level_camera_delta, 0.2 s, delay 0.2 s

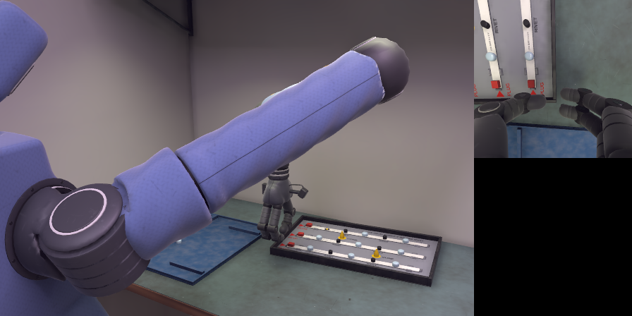R 103 575 1261, 1 100 0, -54 0 -84, 22, tips 0 -23 158, 15 21 160, -15 21 160. Base. Camera 635, -1 26 97, 100 3 0

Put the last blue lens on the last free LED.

R473500507500465500501t500499501i500500500m500500500 B500500500
